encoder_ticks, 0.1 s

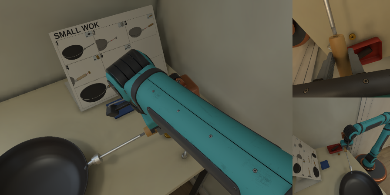R joints -11 -9 110 -20 83 105, 553 23 158, 0 -34 -94, 100 -1 0, 31. Camera 247 205 657, 61 -28 -74, -39 -92 3
1919,1948,3303,1826,2991,3245,31

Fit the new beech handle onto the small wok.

1896,1953,3306,1828,2991,3269,0
